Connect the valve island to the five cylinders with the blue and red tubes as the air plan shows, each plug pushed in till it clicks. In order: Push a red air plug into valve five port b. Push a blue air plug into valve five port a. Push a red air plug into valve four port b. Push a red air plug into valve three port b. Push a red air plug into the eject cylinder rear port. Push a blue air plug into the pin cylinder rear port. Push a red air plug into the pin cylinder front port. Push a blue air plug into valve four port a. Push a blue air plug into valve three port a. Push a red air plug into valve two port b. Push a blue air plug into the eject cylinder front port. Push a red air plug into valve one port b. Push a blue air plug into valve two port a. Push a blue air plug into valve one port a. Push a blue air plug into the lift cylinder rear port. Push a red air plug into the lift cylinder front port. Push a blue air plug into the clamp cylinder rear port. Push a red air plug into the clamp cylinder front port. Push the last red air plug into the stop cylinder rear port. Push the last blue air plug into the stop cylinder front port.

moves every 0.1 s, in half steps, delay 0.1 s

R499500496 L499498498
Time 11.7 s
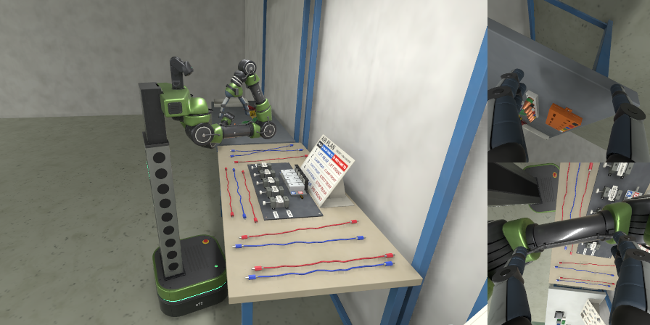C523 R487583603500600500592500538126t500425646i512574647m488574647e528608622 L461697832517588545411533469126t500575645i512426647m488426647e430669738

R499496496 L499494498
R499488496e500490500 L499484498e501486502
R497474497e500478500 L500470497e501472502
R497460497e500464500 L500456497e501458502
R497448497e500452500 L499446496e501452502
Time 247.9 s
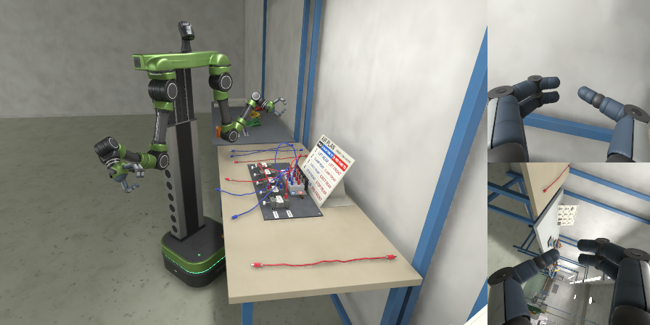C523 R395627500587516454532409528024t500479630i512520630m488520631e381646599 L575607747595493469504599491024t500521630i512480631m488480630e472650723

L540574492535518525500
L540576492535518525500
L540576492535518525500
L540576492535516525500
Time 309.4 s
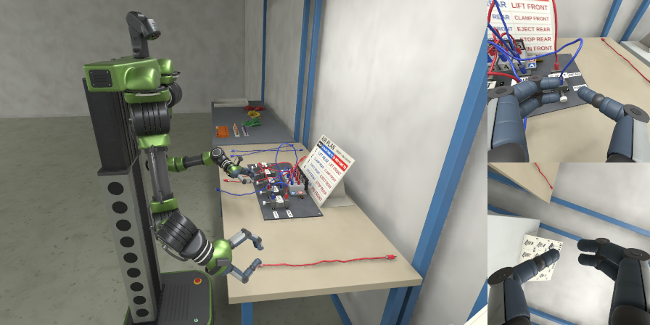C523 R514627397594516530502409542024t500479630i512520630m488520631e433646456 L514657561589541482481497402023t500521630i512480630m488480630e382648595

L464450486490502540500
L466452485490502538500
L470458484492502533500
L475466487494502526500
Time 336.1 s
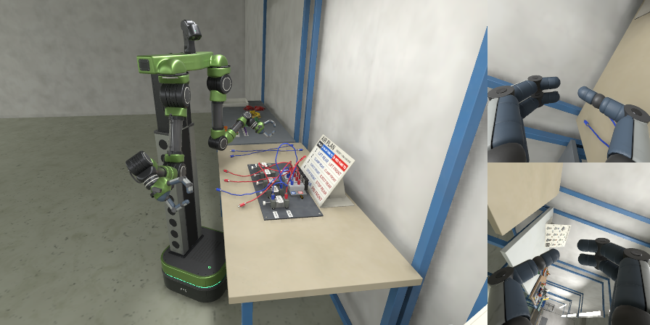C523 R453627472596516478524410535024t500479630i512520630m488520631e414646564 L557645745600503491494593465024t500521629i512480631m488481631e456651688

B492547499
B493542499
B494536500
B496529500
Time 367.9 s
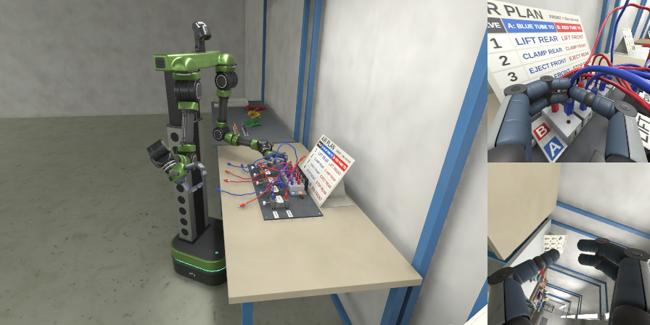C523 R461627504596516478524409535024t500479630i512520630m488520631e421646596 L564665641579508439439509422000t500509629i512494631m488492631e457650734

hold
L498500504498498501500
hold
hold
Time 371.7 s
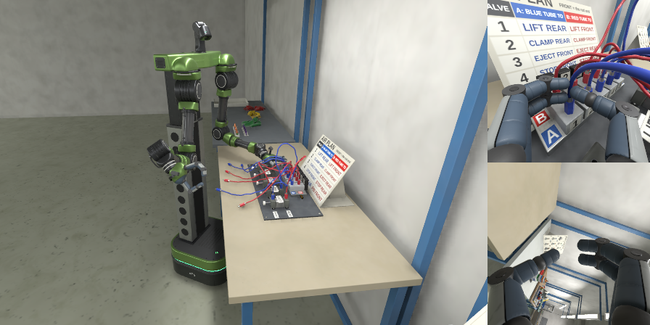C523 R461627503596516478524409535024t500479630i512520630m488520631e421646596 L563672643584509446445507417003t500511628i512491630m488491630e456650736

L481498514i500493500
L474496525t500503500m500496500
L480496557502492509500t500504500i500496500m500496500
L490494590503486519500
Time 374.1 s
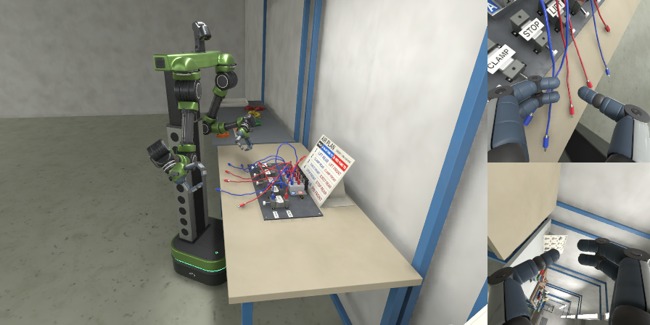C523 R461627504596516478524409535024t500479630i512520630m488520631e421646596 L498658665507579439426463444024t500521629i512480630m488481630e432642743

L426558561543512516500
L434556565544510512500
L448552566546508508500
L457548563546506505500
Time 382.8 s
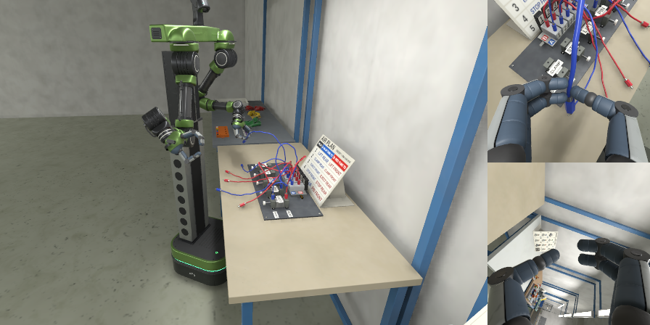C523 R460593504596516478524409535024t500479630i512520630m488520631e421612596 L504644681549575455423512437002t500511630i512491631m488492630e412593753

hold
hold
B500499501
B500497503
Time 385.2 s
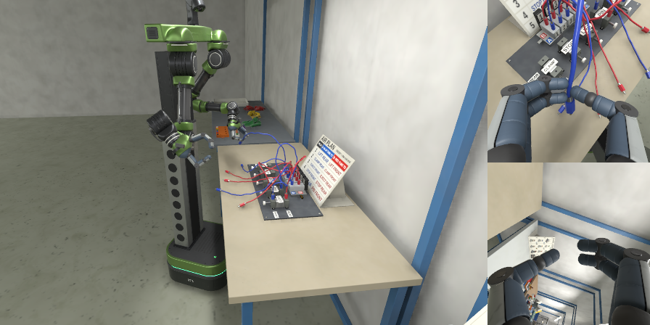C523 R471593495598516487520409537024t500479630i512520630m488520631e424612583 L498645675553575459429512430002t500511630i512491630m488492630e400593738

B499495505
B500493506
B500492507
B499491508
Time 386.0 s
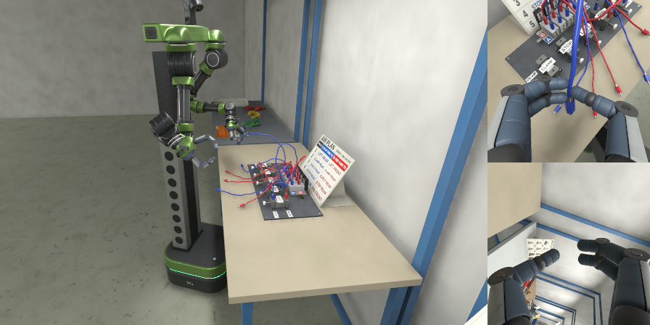C523 R476593491598516491519409538024t500479630i512520630m488520631e425612577 L495644672555574462432512427002t500511630i512491630m488492630e395593731

B499490509
B499491509
B500492508
B500493507
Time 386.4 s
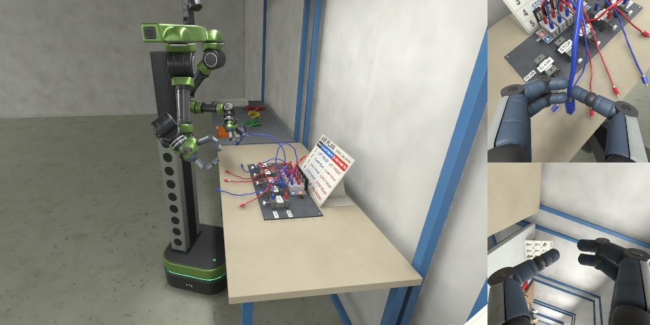C523 R480593488598516494518409539024t500479630i512520630m488520631e426612573 L494644670556575463434512426002t500511630i512491630m488492630e392593726

B500494506
B499495504
B500496503
hold
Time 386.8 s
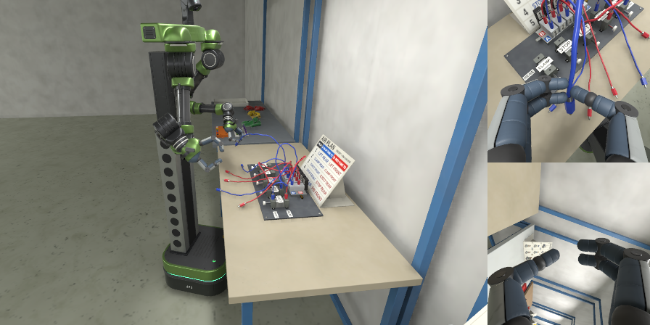C523 R482593487599516495517409539024t500479630i512520630m488520631e427612571 L493645669556575464436512424002t500511630i512491630m488492630e390593723

hold
B499499501
B499497503
B500495505
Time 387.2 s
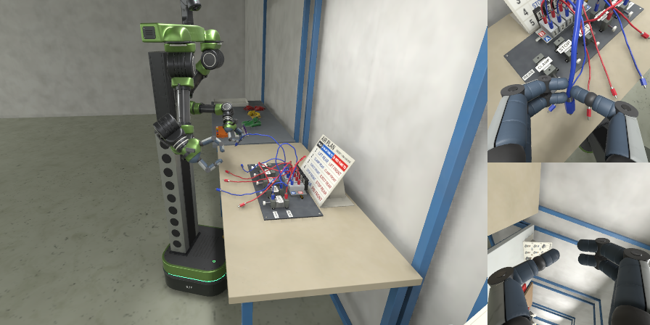C523 R483593487599516496517409539024t500479630i512520630m488520631e427612570 L493645668556575464436512424002t500511630i512491630m488492630e389593722

B500494506
B499493507
B499491508
B500490509
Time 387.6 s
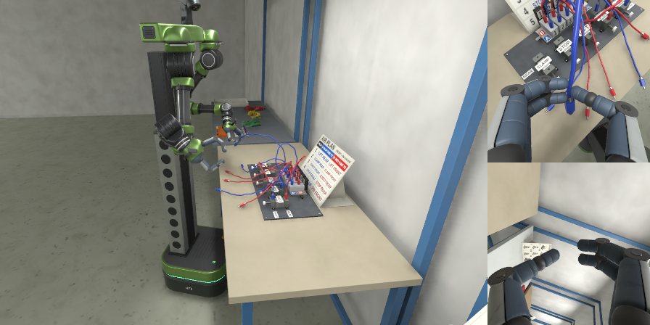C523 R485593485599516497516409539024t500479630i512520630m488520631e428612568 L492645667557575465437512423002t500511630i512491630m488492630e387593720

B500490509
B499490509
B499490510
B500491510
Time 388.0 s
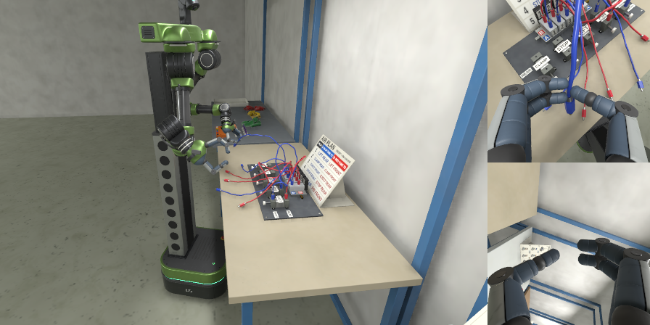C523 R488593483599516500515409540024t500479630i512520630m488520631e429612564 L490645665558575467439512421002t500511630i512491630m488492630e384593714

B500491509
B499491508
B499492507
B500493506
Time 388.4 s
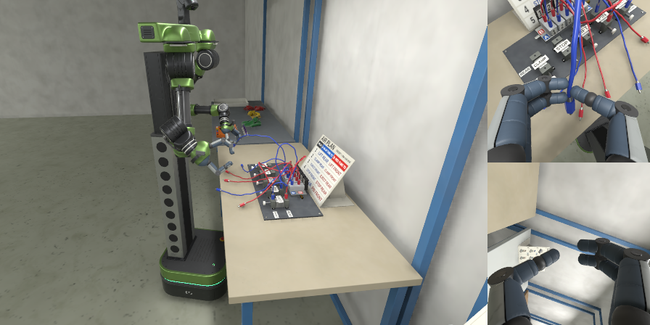C523 R492593481599516503514409540024t500479630i512520630m488520631e431612560 L489645663559575469442512420002t500511630i512491630m488492630e382593710

B500495505
B500496504
hold
B500499501
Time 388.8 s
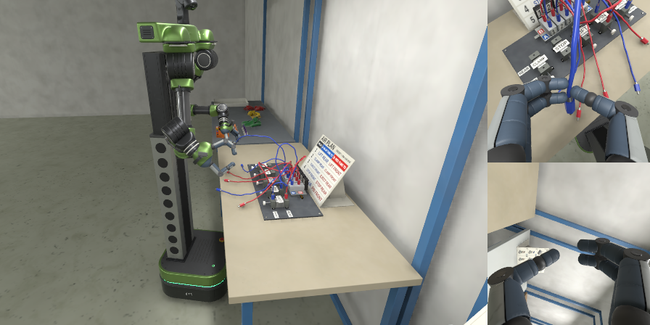C523 R494593480599516505513409540024t500479630i512520630m488520631e432612558 L488644662559575470443512419002t500511630i512491630m488492630e380593706

B499499501
B499498502
B500496504
B500494505
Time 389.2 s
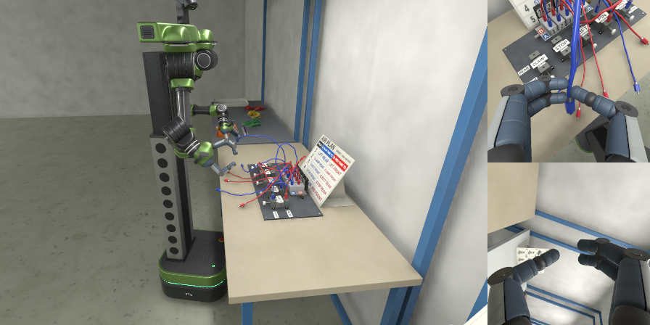C523 R495593480599516505513409540024t500479630i512520630m488520631e432612557 L488645662559575470443512418002t500511630i512491630m488492630e380593706

B500493506
B499492508
B499491509
B499491509
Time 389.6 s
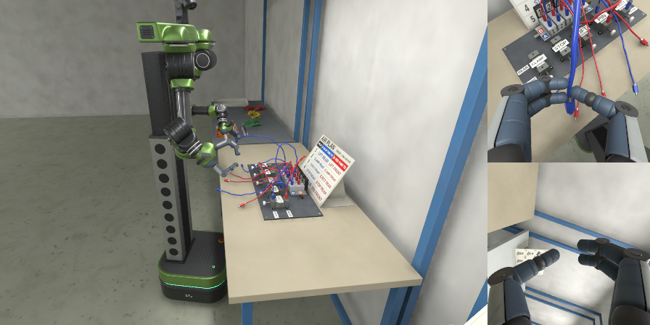C523 R497593478598516507512409541024t500479630i512520630m488520631e433612555 L487645660560575471445512417002t500511630i512491630m488492630e378593702

B500490509
B500490509
B499490509
B499490509
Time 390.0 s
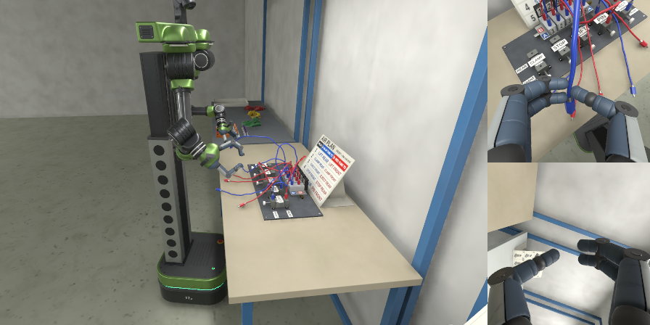C523 R501593476598516510511409541024t500479630i512520630m488520631e435612551 L486644658561574473447512416002t500511630i512491630m488492630e376593697

B500491509
B500492508
B499493507
B499494506
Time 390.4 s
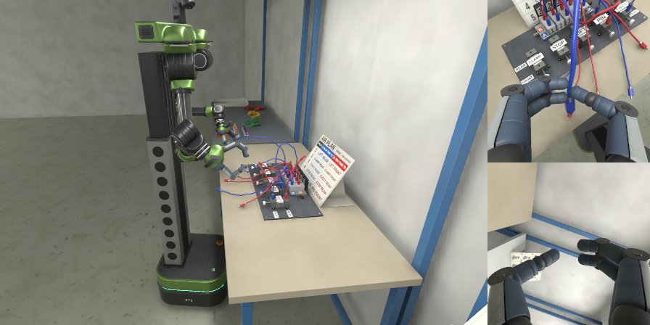C523 R505594475598516512510409541024t500479630i512520630m488520631e437612548 L484644656562575474450512415002t500511630i512491630m488492630e374593692

B500495505
hold
B500498501
hold
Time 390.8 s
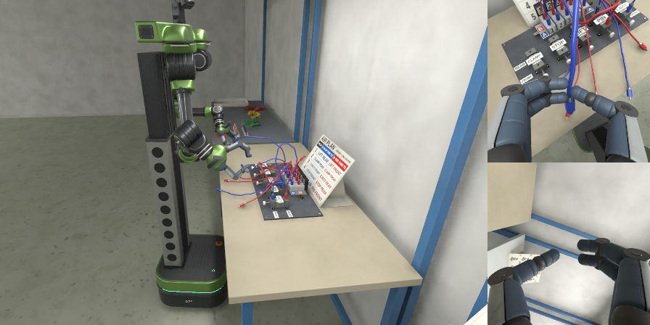C523 R507593474598516514509409541024t500479630i512520630m488520631e438612546 L484644655562574475451512414002t500511630i512491630m488492630e372593689

B500498502
B500497503
B499496505
B499494506
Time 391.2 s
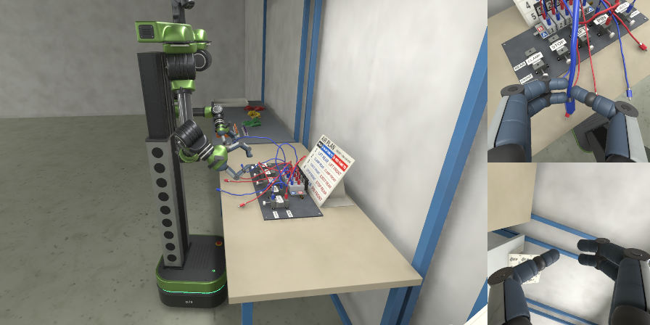C523 R508593474598516514509409541024t500479630i512520630m488520631e438612545 L484645654562575475451512414002t500511630i512491630m488492630e372593688

B500492507
B500491508
B499491509
B499491509
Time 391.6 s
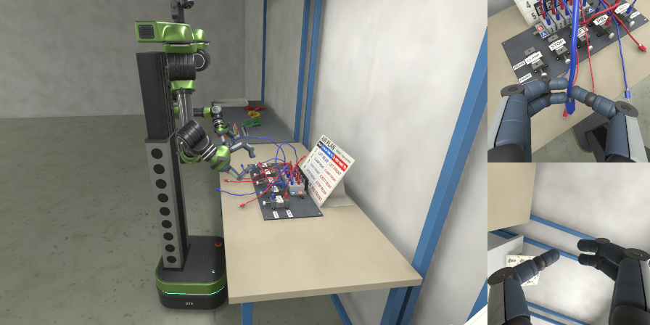C523 R511593473597516516508409542024t500479630i512520630m488520631e439612543 L483644653563574477453512413002t500511630i512491630m488492630e371593684

B500490509
B500490509
B499490510
B499491509
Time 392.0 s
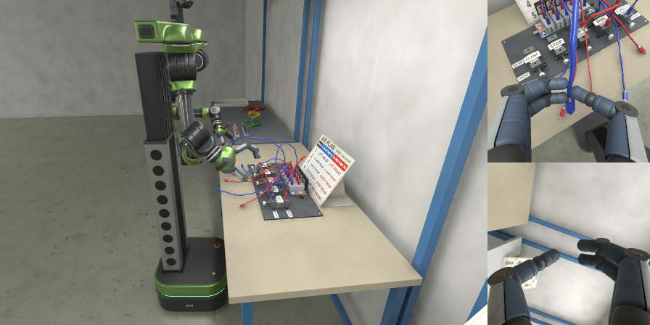C523 R515593471597516519507409542024t500479630i512520630m488520631e442612539 L482644650563574478456512411002t500511630i512491630m488492630e369593679

B499491508
B500492507
B500493507
B500495505
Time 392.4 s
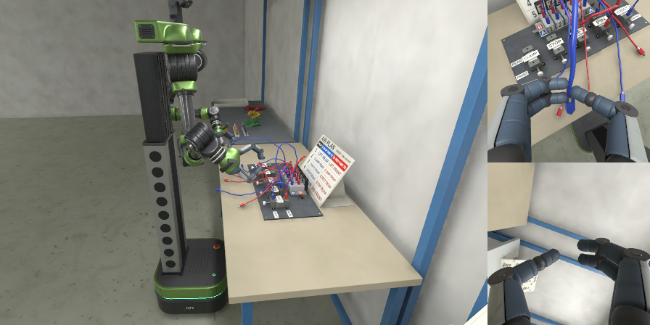C523 R518593470596516521506409542024t500479630i512520630m488520631e443612536 L481644648564574480458512410002t500511630i512491630m488492630e367593674

B499496504
hold
hold
B500499501
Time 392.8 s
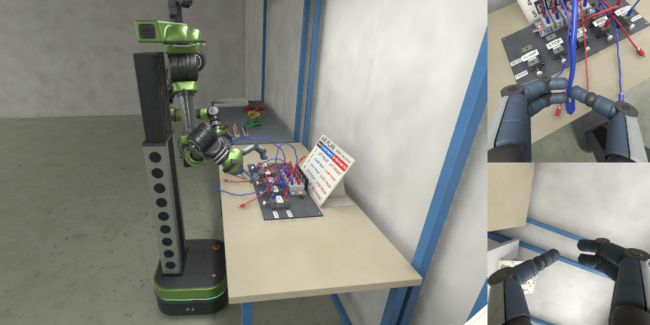C523 R520593469596516523506409542024t500479630i512520630m488520631e444612535 L481645647564575481459512410002t500511630i512491630m488492630e366593671

B500497502
B500496504
B500495505
B500493506
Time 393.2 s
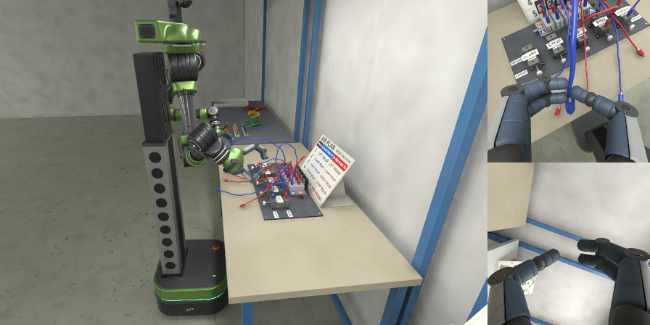C523 R521593469596516523505409542024t500479630i512520630m488520631e445612534 L480645647564574481460512409002t500511630i512491630m488492630e366593670

B500492507
B499491509
B499491509
B499490509
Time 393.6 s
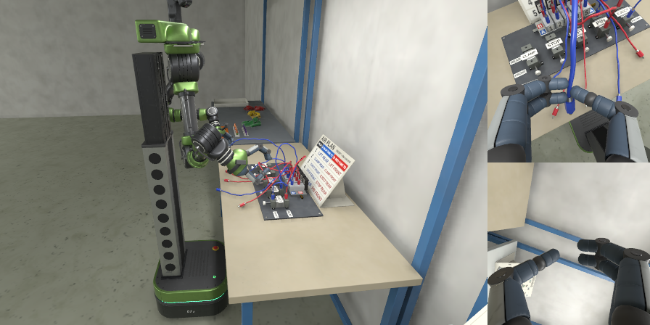C523 R524593468595516525504409542024t500479630i512520630m488520631e447612531 L480645645564575483462512408002t500511630i512491630m488492630e365593666

B499490510
B499490510
B500490509
R500498503 B500490509
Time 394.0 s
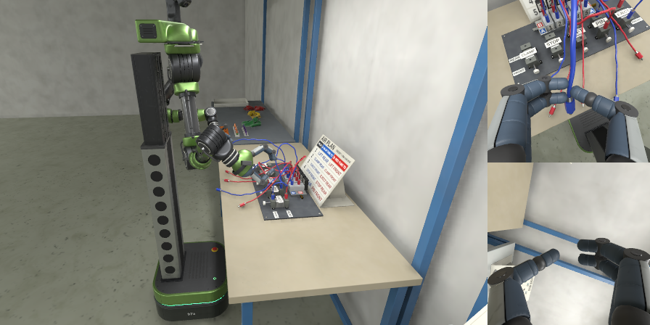C523 R529593467595516528503409542024t500479630i512520630m488520631e449612528 L479644642565574485464512407002t500511630i512491630m488492630e363593660

B500491508
B499493507
B499494506
B500495505
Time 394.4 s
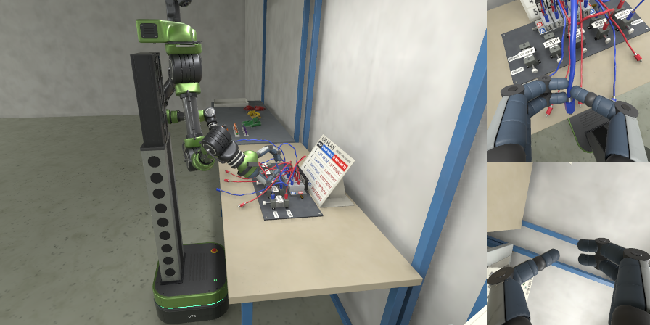C523 R533594466594516531502409542024t500479630i512520630m488520631e451612525 L478645640565575486467512407002t500511630i512491630m488492630e362593655

B500496504
hold
hold
B500499501
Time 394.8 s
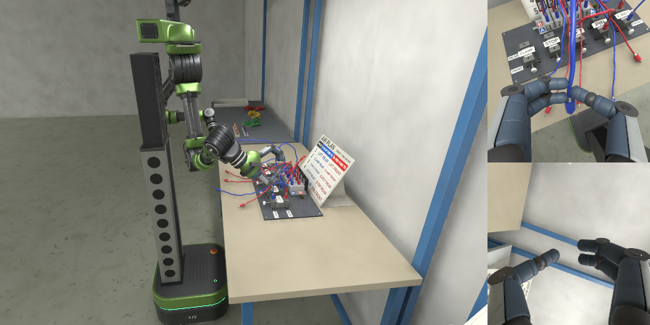C523 R534593466593516532502409542024t500479630i512520630m488520631e452612524 L478645639565575487468512406002t500511630i512491630m488492630e362593652

B500497502
B500496504
B500495505
B499493507
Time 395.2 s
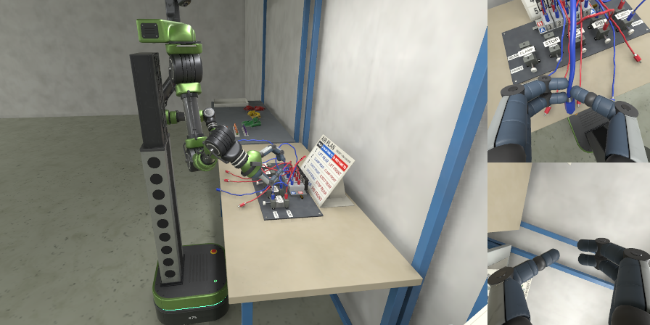C523 R535593466593516532501409542024t500479630i512520630m488520631e453612523 L478645639566574487468512406002t500511630i512491630m488492630e362593651

B499491508
B499491508
B500491509
B500490509
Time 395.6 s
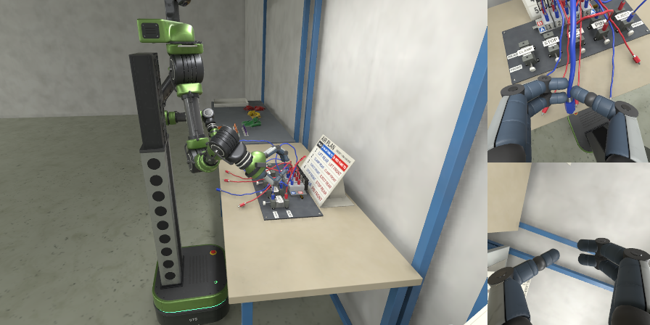C523 R538593465592516534500409542024t500479630i512520630m488520631e455612520 L477644637566575489470512405002t500511630i512491630m488492630e361593646

B499490509
B499490510
B500490510
B500491509
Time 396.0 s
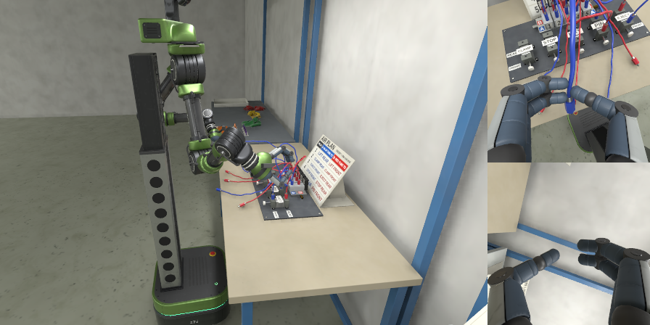C523 R543593465591516537499409542024t500479630i512520630m488520631e458612517 L476645634566575491473512404002t500511630i512491630m488492630e360593641

B499492507
B499493506
B500494506
B500495505
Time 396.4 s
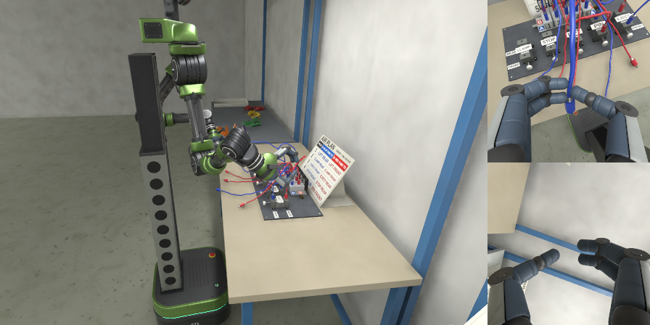C523 R546593464591516539498409542024t500479630i512520630m488520631e460612515 L476645632566575492475512404002t500511630i512491630m488492630e359593636

hold
B500499501
hold
B500498502
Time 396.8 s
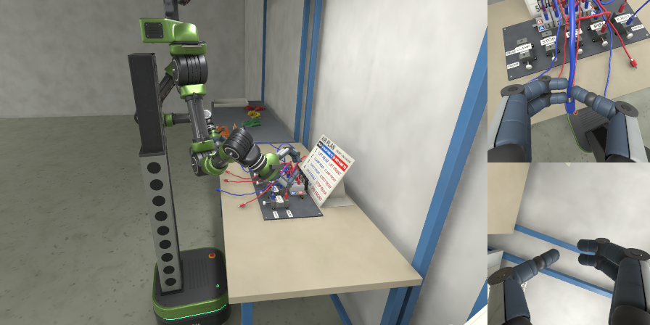C523 R548593464590516540498409542024t500479630i512520630m488520631e461612514 L476644631566575493476512404002t500511630i512491630m488492630e359593634

B499496503
B499495505
B500494506
B500492507
